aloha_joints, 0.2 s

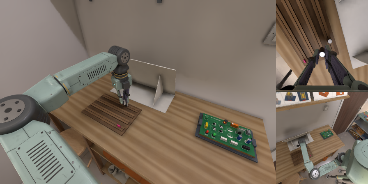R joints -61 104 82 99 76 95 -77, 728 84 102, 1 0 -100, 61 -80 1, 16. Torso joints 618. Base. Camera 242 1 539, 78 1 -62, 1 -100 0
[-1.058, 1.807, 1.435, 1.723, 1.324, 1.654, -1.343, 0.13, 0.618, 0.000, 0.000, 0.000]

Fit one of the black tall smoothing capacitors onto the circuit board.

[-1.043, 1.815, 1.409, 1.857, 1.292, 1.648, -1.373, 0.00, 0.618, 0.000, 0.000, 0.000]
